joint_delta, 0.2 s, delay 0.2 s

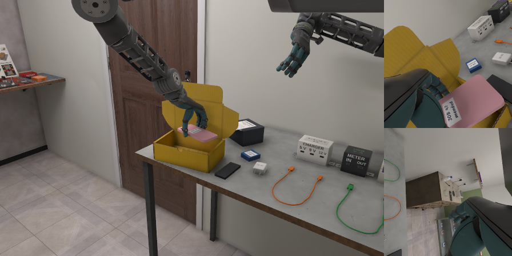R joints 27 27 -53 117 -89 93 63, 259 22 356, -3 59 -81, -100 4 6, 96, tips 15 -12 123, 21 106 124, 4 106 125, -13 107 122. L joints -6 74 -49 108 76 -13 -35, 302 315 132, 0 0 -100, -62 78 0, 65, tips 15 -6 125, 21 -86 125, 4 -86 125, -13 -86 122. Torso joints 674. Base. Camera -682 371 539, 93 -4 -37, -5 -100 0

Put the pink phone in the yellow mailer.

Rr500500500 L479478553454417507650485t500478498i500511499m500507499r500503500 B500500500
